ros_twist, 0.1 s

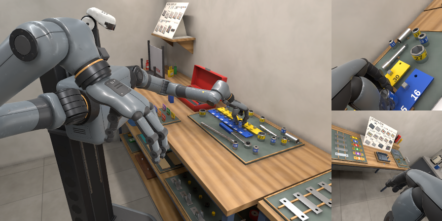R 419 -401 1199, 0 0 -100, 100 0 0, 96, tips 17 -13 122, 29 106 123, 6 107 125, -18 107 121. L 588 427 854, 7 0 -100, -89 -46 -6, 12, tips 16 -34 122, 25 -62 124, 6 -63 125, -14 -43 57. Base. Camera 621 -751 1453, -33 85 -42, 94 35 -2

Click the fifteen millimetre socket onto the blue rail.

right_twist: {linear: {x: 0.000, y: 0.000, z: 0.000}, angular: {x: 0.00, y: 0.00, z: 0.00}}
right_gripper: {position: 0.096}
right_thumb: {thumb_x: 0.000, thumb_y: 0.000, thumb_z: 0.000}
right_index: {index_x: 0.000, index_y: 0.000, index_z: 0.000}
right_middle: {middle_x: 0.000, middle_y: 0.000, middle_z: 0.000}
right_ring: {ring_x: 0.000, ring_y: 0.000, ring_z: 0.000}
left_twist: {linear: {x: 0.000, y: 0.000, z: -0.006}, angular: {x: 0.00, y: 0.00, z: 0.00}}
left_gripper: {position: 0.000}
left_thumb: {thumb_x: 0.000, thumb_y: 0.000, thumb_z: 0.000}
left_index: {index_x: 0.000, index_y: 0.000, index_z: 0.000}
left_middle: {middle_x: 0.000, middle_y: 0.000, middle_z: 0.000}
left_ring: {ring_x: 0.000, ring_y: 0.000, ring_z: 0.000}
cmd_vel: {linear: {x: 0.000, y: 0.000}, angular: {z: 0.00}}
